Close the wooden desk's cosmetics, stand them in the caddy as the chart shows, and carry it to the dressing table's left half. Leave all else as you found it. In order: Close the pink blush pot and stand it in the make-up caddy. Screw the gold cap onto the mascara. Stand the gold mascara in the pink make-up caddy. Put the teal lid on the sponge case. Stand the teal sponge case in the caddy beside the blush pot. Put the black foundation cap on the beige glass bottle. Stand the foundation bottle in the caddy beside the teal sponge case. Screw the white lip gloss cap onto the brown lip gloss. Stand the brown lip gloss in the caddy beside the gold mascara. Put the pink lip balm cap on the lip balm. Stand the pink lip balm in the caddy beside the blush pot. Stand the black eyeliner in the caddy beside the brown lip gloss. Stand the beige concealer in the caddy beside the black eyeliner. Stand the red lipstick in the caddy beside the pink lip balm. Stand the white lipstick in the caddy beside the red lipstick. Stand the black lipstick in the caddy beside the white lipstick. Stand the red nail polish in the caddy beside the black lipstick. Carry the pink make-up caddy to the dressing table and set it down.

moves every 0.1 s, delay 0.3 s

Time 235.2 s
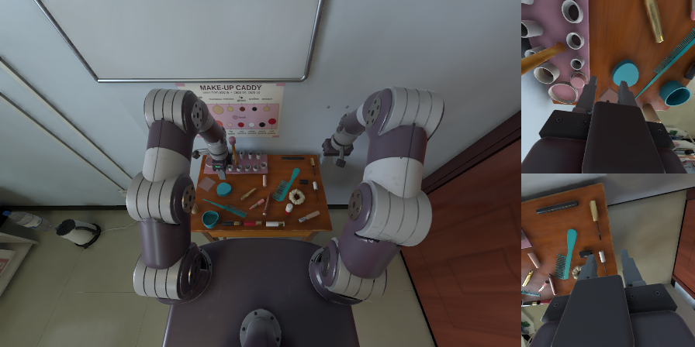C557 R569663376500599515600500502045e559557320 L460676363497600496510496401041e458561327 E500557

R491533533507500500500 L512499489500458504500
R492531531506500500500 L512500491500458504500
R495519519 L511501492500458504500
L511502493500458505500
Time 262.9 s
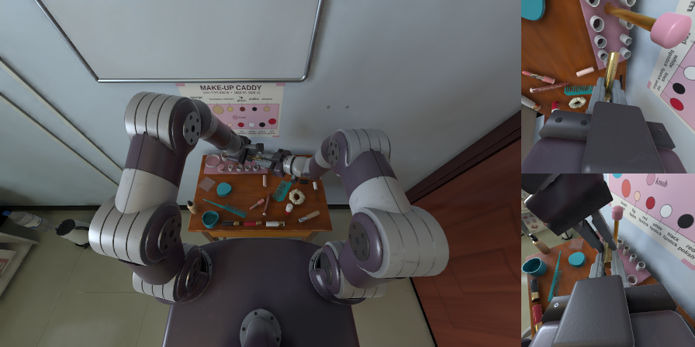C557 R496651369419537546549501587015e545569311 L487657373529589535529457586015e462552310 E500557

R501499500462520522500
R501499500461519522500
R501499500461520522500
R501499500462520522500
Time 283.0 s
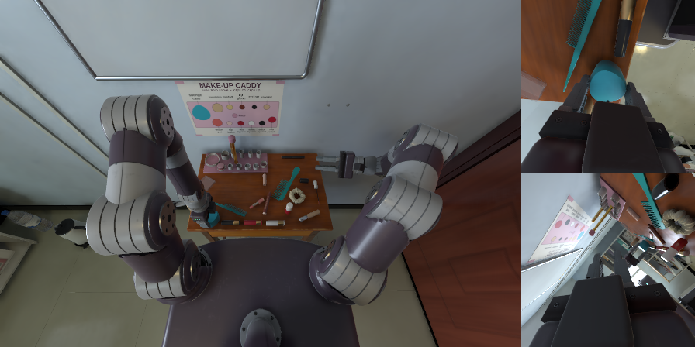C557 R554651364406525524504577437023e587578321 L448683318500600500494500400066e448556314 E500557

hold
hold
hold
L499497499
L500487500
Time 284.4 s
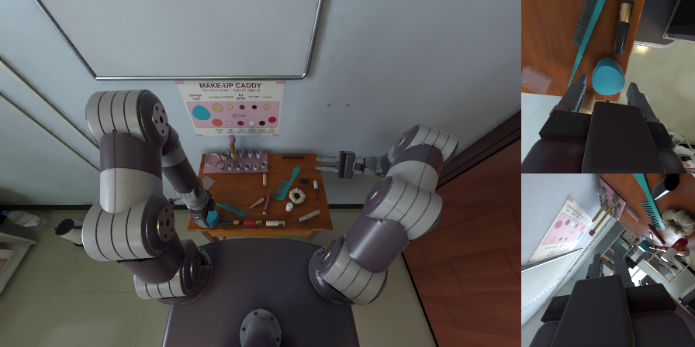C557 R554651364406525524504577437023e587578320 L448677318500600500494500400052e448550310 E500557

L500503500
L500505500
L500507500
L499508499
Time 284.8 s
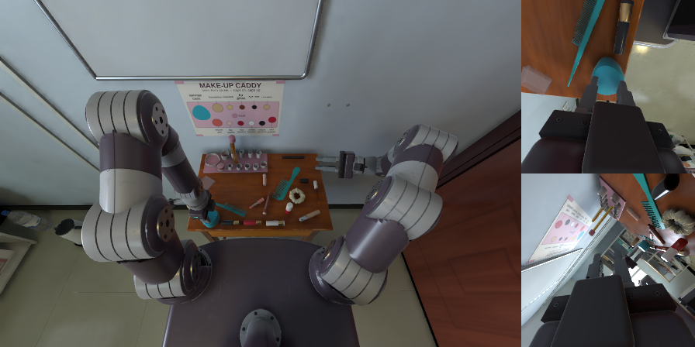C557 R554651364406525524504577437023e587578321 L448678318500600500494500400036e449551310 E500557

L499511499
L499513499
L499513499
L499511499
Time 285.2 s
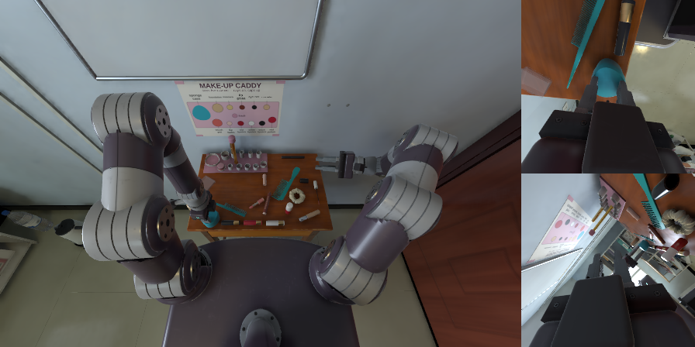C557 R554651364406525524504577437023e587579321 L448679318500600501494501400036e448553312 E500557

L498500501
hold
L499501500
hold
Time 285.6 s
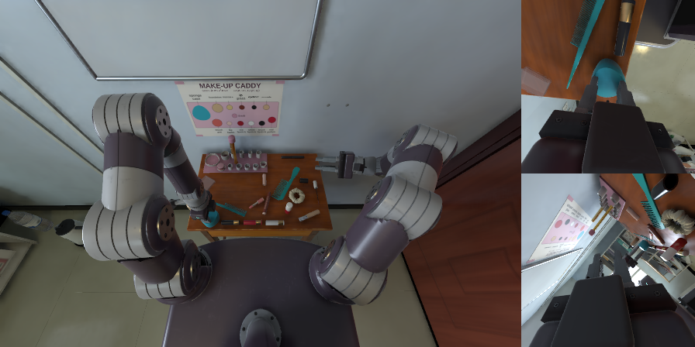C557 R553651364406525524504578437023e587579321 L448679319500600501494501400036e448553312 E500557

hold
L500500498
L500498498
L500497497
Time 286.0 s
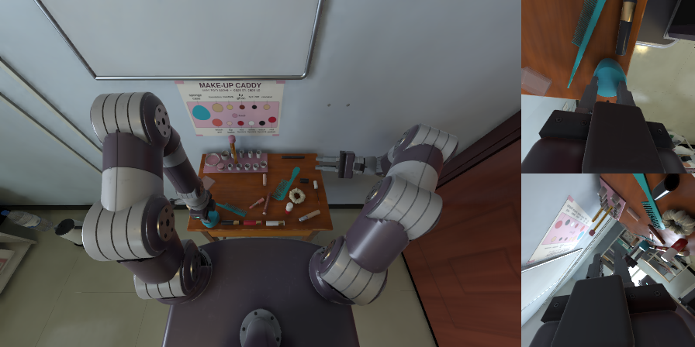C557 R554651364406525524504577437023e587578321 L448679318500600500494500400036e448552311 E500557

L500497497500500499539
L500498498
hold
hold
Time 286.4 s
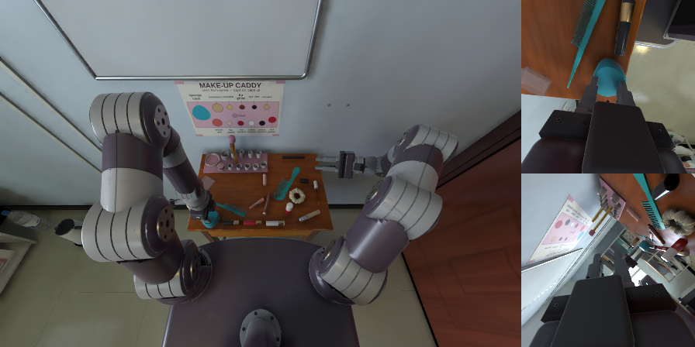C557 R554651364406525524504577437023e587578320 L448679318500600500494500400036e449552310 E500557

L500501499
L499509498
L498517498
L498513499
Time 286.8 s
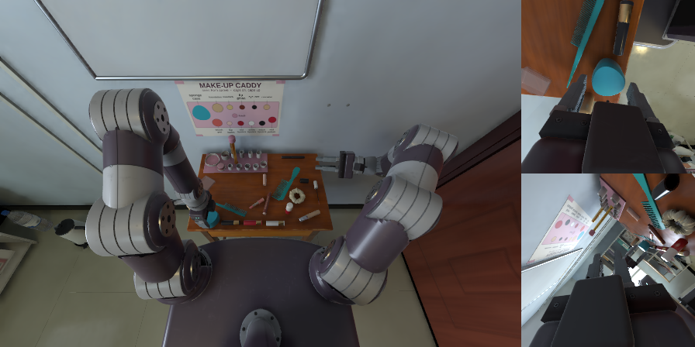C557 R554651364406525524504577437023e587578320 L448678317501600500494500400075e448551312 E500557

hold
hold
L500499499501500500489
hold
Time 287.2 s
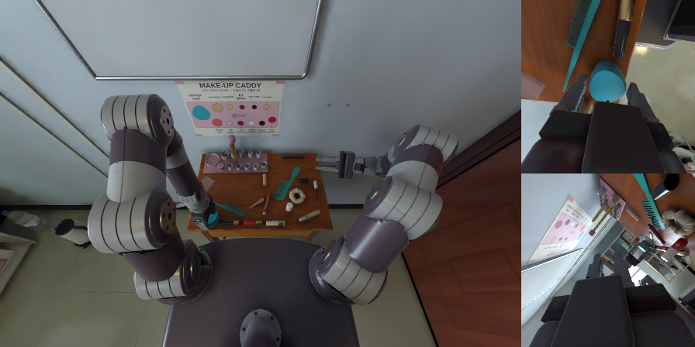C557 R554651364406525524504577437023e587578320 L448683317501600500494500400075e447556315 E500557

hold
hold
hold
hold
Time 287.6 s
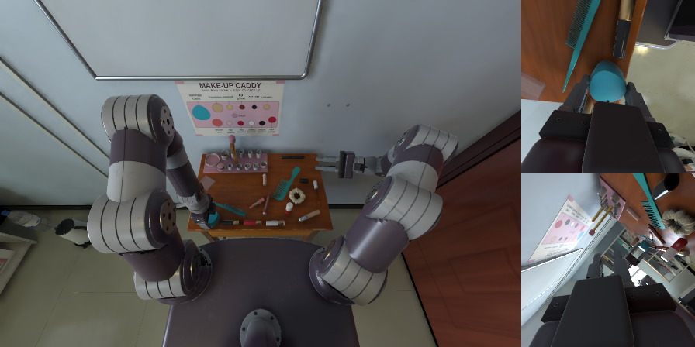C557 R554651364406525524504577437023e587578320 L448683317501600501494501400066e448556315 E500557

L499498499
L499494499
L499490499
L500492499
hold
L499499499
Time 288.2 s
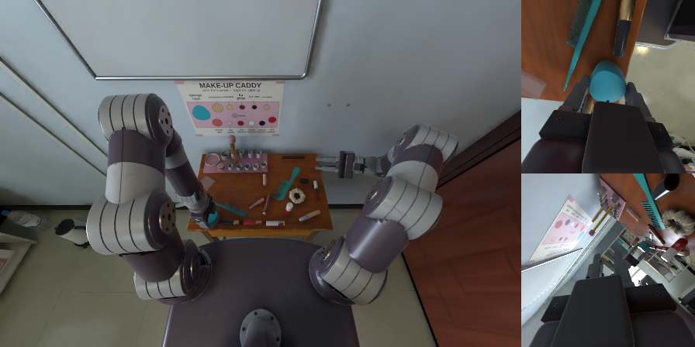C557 R554651364406525524504577437023e587578320 L448682317501600501494501400066e448555314 E500557

hold
hold
hold
hold
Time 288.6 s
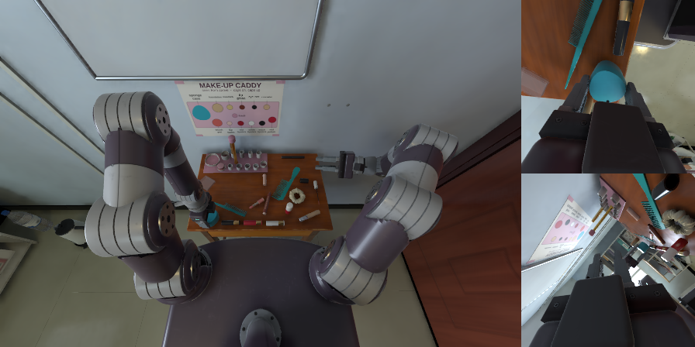C557 R554651364406525524504577437023e587578321 L448680317501600501494501400066e448553313 E500557

L500505499
L500510499500500500509
L499508500
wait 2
L500497499
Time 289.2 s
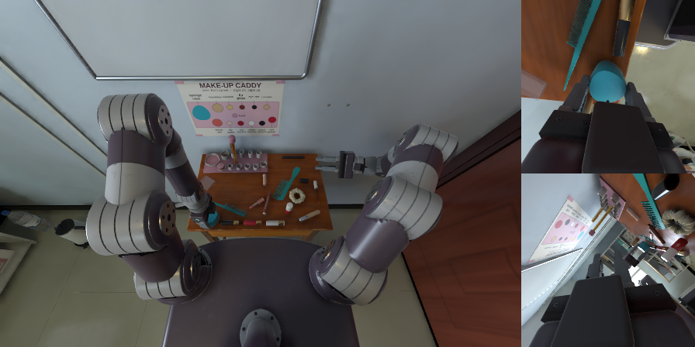C557 R554651364406525524504577437023e587578320 L448683317501600500494500400075e447556315 E500557

L500485499500497500500
L499472500500493500504
L499471500500480500500
Re500500499 L498477500500466500505e501479489
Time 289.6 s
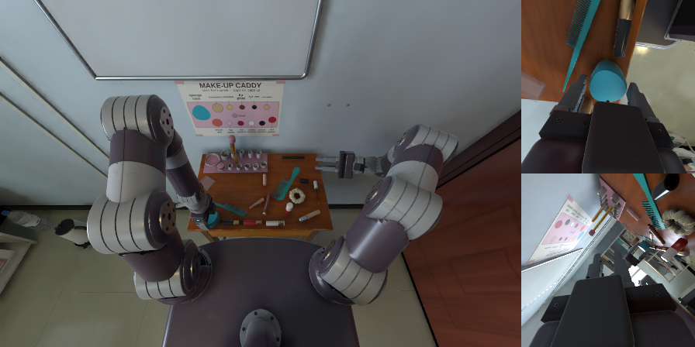C557 R554651364406525524504577437023e587578320 L448683317501600501494501400075e447556315 E500557

L498482500497460500500e501486489
L498485500494458500504e500491487
R499500499 L498489500492458500500e500496491
L498491499492458501503
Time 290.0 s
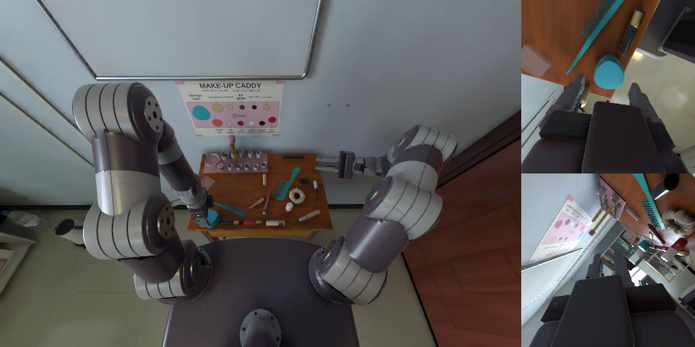C557 R554651364406525524504578437023e587579320 L447672318500600501531501405082e448545307 E500557

L499495500492458503500
L499499500491458504503
L499503500491458505500
L499507500492459505500
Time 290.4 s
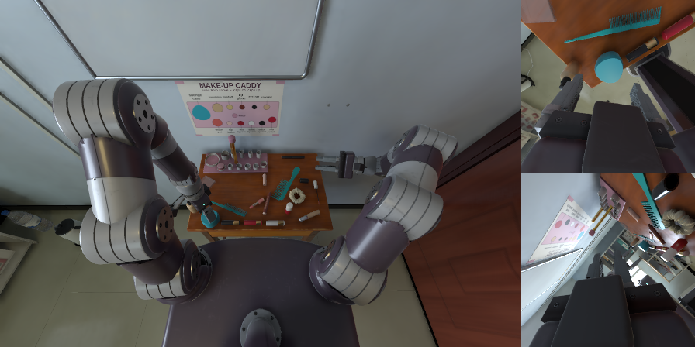C557 R554651364406525524504577437023e587579320 L447667318501600491577493436089e448542304 E500557

L499511500492459504500
L499514500493458502500
L500518501494459501500
L501520501495462500500
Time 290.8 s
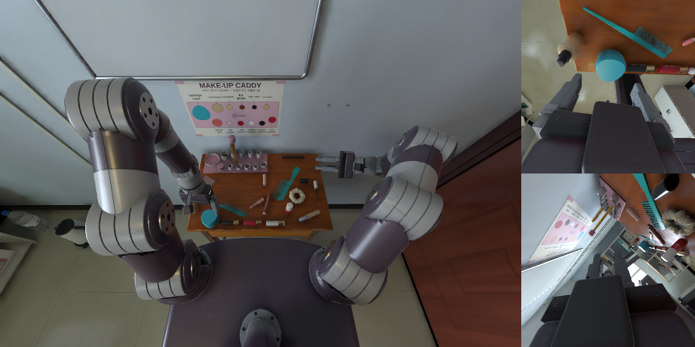C557 R554651364406525524504577437023e587579320 L447669318504597478600496503092e446547311 E500557

L500513501497477499500
L499504500499492499500
hold
hold
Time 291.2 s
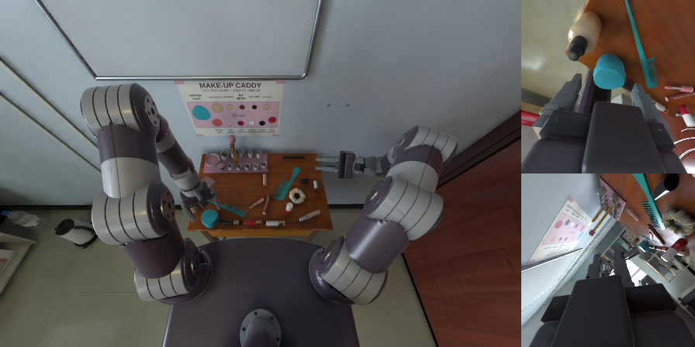C557 R554651364406525524504577437023e587579320 L447677319517595475582501558092e440554317 E500557

hold
hold
hold
L502505497e500502509
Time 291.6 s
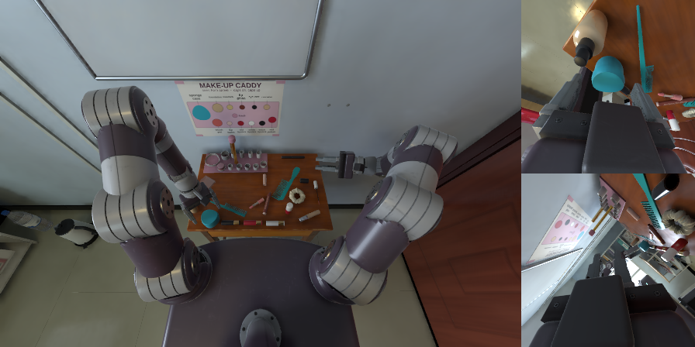C557 R554651364406525524504577437023e587579320 L447677319518595475580501560092e440554318 E500557

L504511494501500500500e500506511
L504514494e500510510
Re500501501 L503514495e500513506
L502511496
L501508497
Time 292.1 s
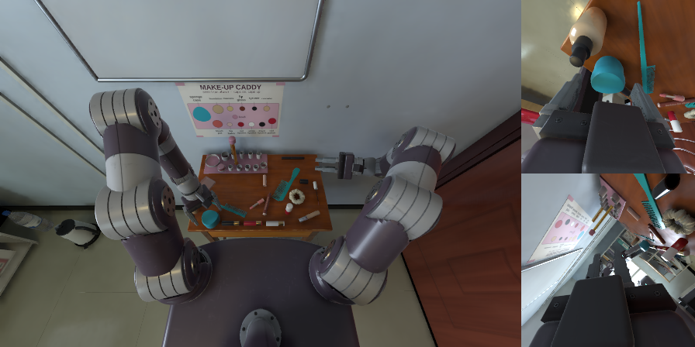C557 R554653364406525524504577437023e587580320 L448682318518595475580500560092e440559321 E500557

L500503498
hold
hold
L500500499500500500475
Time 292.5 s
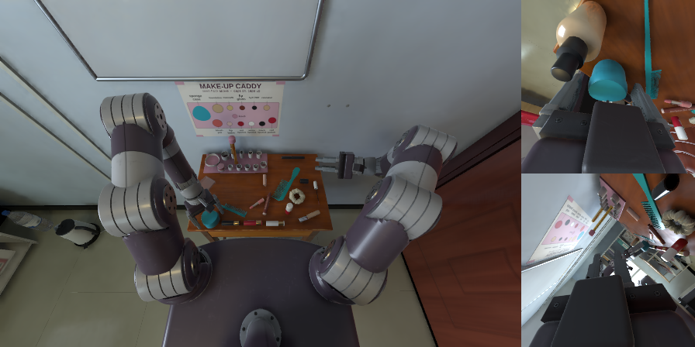C557 R554652364406525524504577437023e587579321 L449686317518595475580500560092e440561323 E500557

hold
hold
L499499500
hold
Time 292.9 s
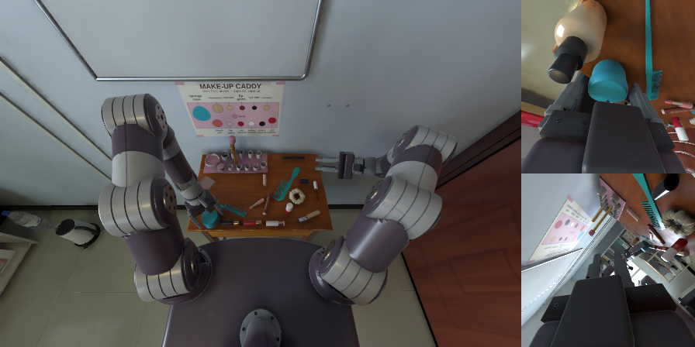C557 R554652364406525524504577437023e587579321 L449686316518595475580500560069e440562323 E500557

hold
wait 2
R500498482501500501500 L500487500500499500500
R499498465501499503500 L499476504501497500500
R499498458501499503500 L498479517501491501500
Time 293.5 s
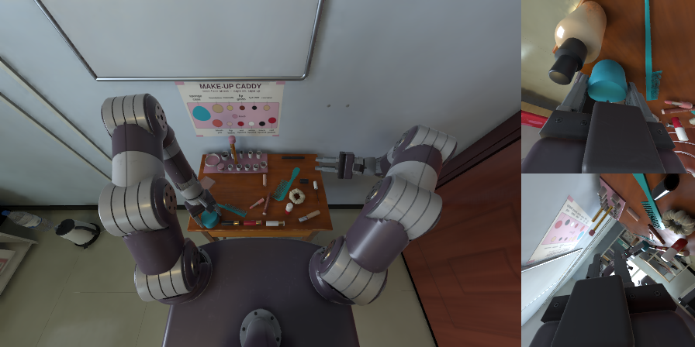C557 R554652364406525524504577437023e587579321 L449686317518595475580500560069e440561323 E500557

R500498461501499503500 L496488533501484502500
R499498477 L495494544501479502500
R499499492 L494496548501477502500
L494496550501476501500
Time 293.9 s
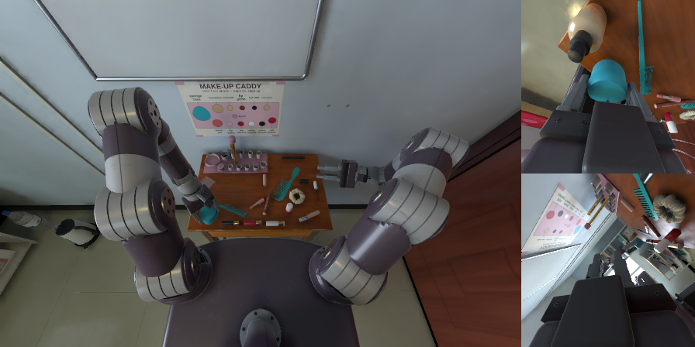C557 R554651351405521524502579438023e591577315 L448678323519596478574501568069e440555320 E500557

L494496549502476501500
L494496549502476501500
L494496549502477500500
L494496549502477499500
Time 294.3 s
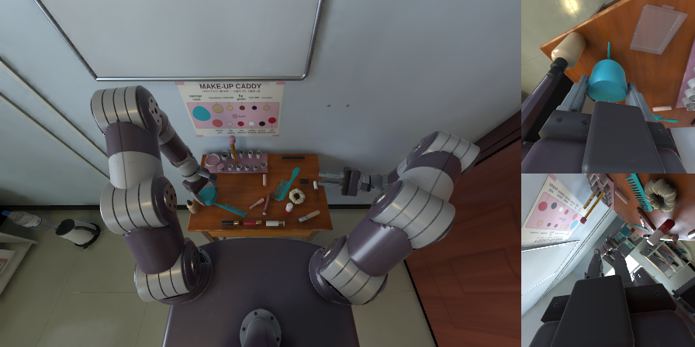C557 R554651346405520524501578438023e592576313 L446677343522596486546502589069e439558323 E500557

L494496549501477498500
L494496550501477498500
L494496550501477498500
L495497549501478497500
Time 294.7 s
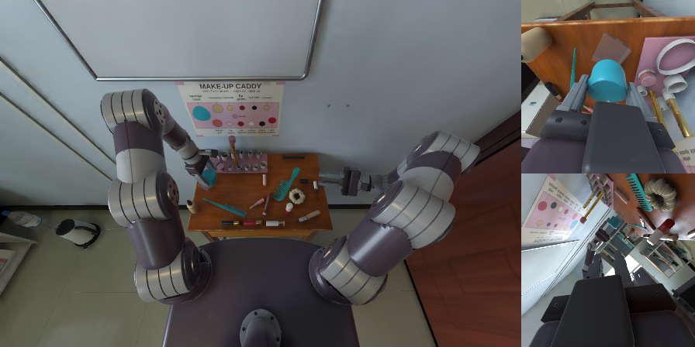C557 R554651346405520523502578438023e592576313 L443675362525597495517501599069e438562327 E500557

L495498545501480497500
L496504531501486498500
L498510516502492499500
L499508506
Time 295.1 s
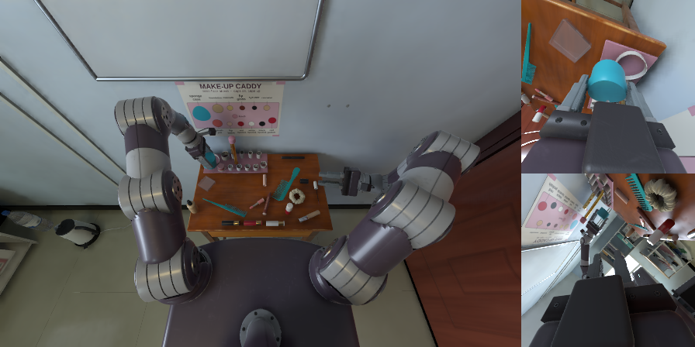C557 R554651346405520523502578438023e592576313 L441674384528596504483501598069e436571333 E500557

L500503501
hold
hold
hold
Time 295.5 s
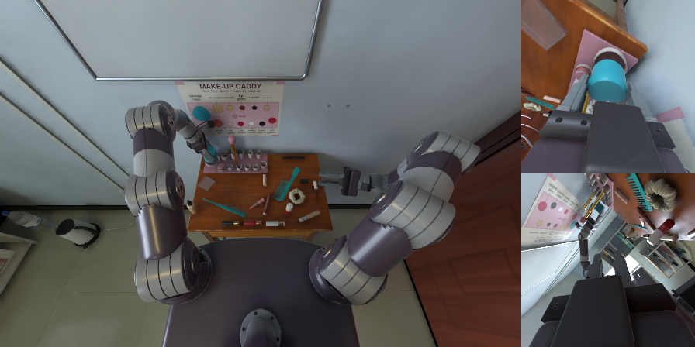C557 R554651346405520523502578438023e592576313 L440677393529595509469501595069e435578336 E500557

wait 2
L500504499500501500500
L500509499500503500500
L500509499
L500506499
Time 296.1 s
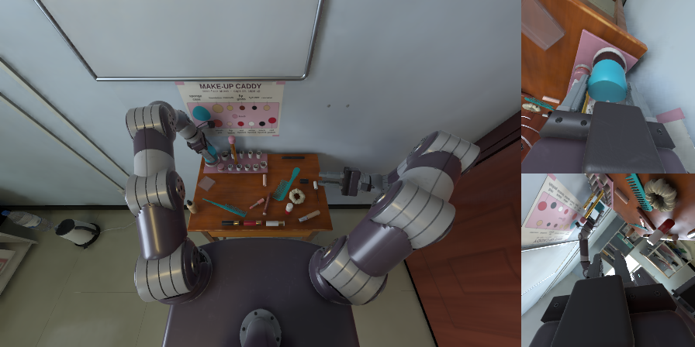C557 R554651346405520523502578438023e592576313 L440678394529595509469500595069e435578336 E500557

L500505499
L499504499
L499502499
hold
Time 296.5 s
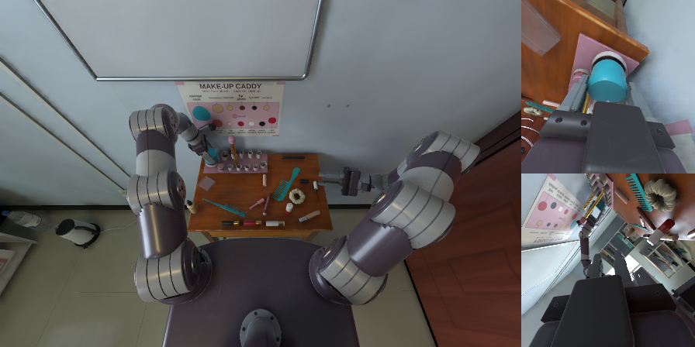C557 R554651346405520523502578438023e592576313 L440681393529595508471501596069e435581337 E500557

hold
L500503499
L500507499500500500508
L500506499
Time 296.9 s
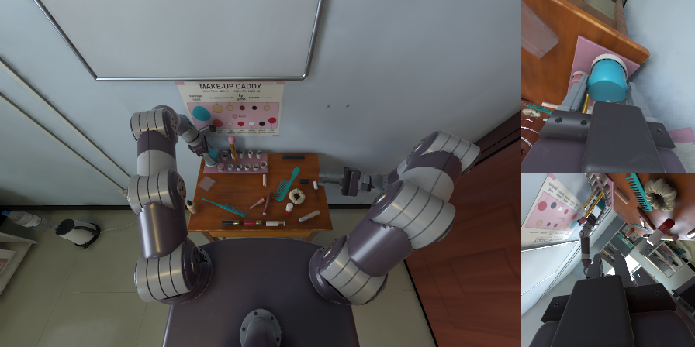C557 R554651346405520523502578438023e592576313 L440683393529595508471500596069e435582337 E500557

hold
hold
hold
hold
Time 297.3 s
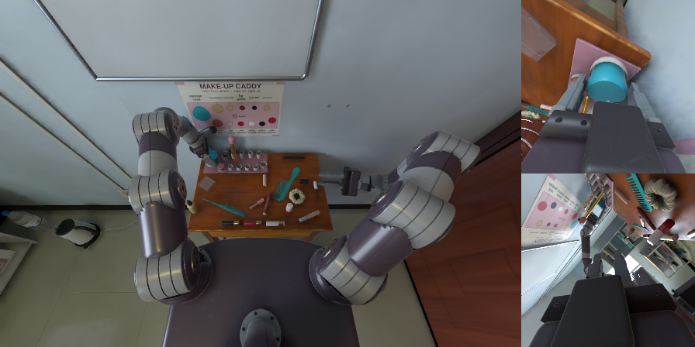C557 R554651346405520523502578438023e592576313 L440685393529595508471501596077e435584338 E500557

R497506503497504491503 L497487498
R494513508494508483506 L494475496500499500500
R492515508492510479500 L493471488500493500500
R493515508492511479500 L495473479500486499500
R495514508492511479500 L497473471500480499500
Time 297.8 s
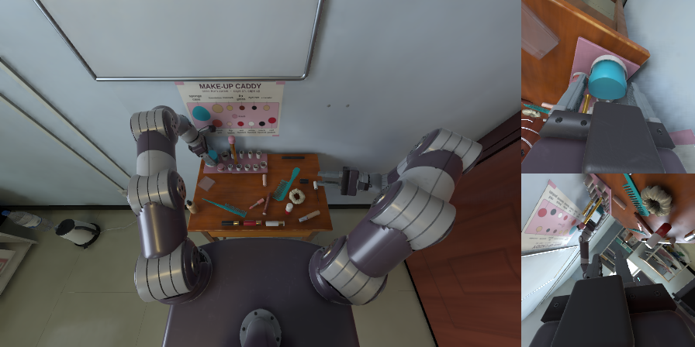C557 R553654348410533528507575434029e588572312 L439680393529595508471500596077e434579336 E500557

R496514508492511479505 L498474466499476500500
R496514508492510478500 L499474464499475500500
R496514507492510478503 L499475464499475500500
R496514507492511479500 L498475464499475500500
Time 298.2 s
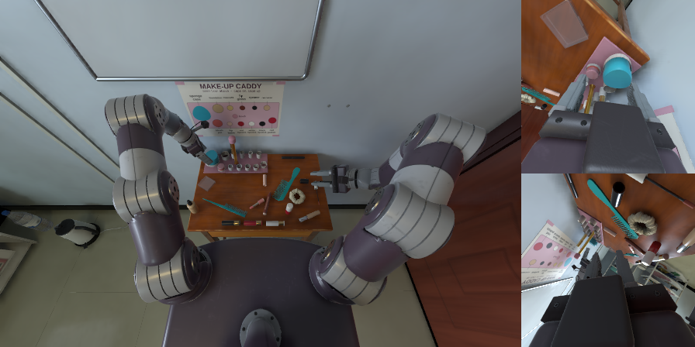C557 R550661353430562535517563424034e577561311 L438668382526595517446500584077e435562326 E500557

R497513506492511479503 L498477466499476499500
R498512506493510478500 L499486478499485499500
R498512507493510478500 L499495491
R497512508492511479500
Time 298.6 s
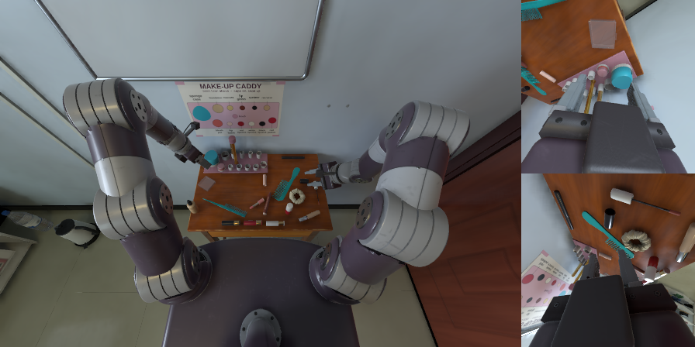C557 R549667356455582536521549415040e567556310 L437659369519595524421500562077e438550316 E500557

R497511507492511479505 L500500500
R498510506493510479500 L501499500500500500500
R499509505493510478500e467507523
R498509505492510478500e466515520 L500499498
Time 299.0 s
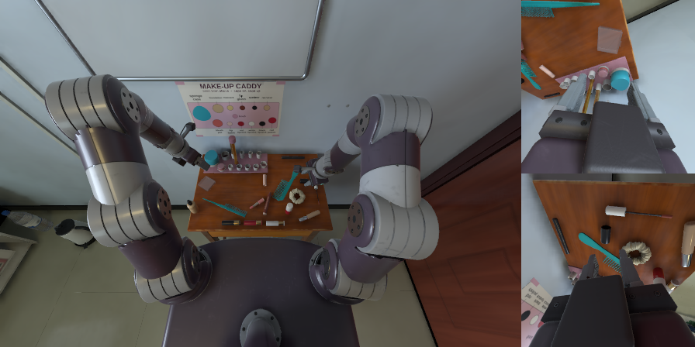C557 R547672359489595530520532407045e553554313 L437657365517595525416501555077e439546311 E500557

R497509505492510479500e467521518
R497509505493510479500e468527517
R497508506493510479500e469531517
R497508505493511479500e471535517
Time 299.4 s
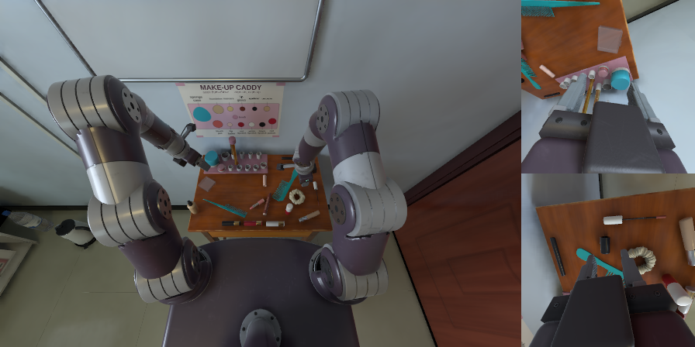C557 R546678362528595516511513401045e535561324 L437658365517595525416501555077e439546311 E500557

R497507504493510480500e475537516
R498504502496506488500e485525510
Re496508503
hold
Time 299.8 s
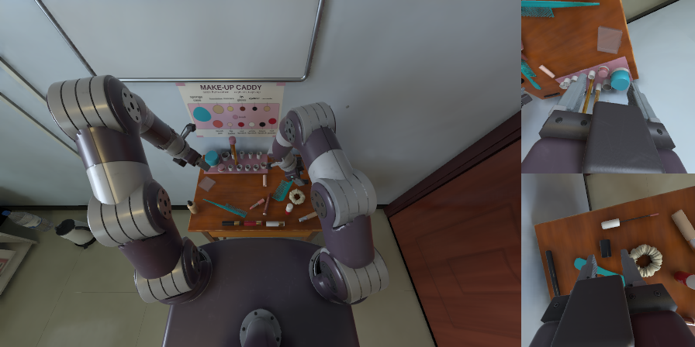C557 R544682365557582499497501400045e523575331 L437658365517595525416501555077e439546311 E500557

R502499498500499500500
hold
hold
hold
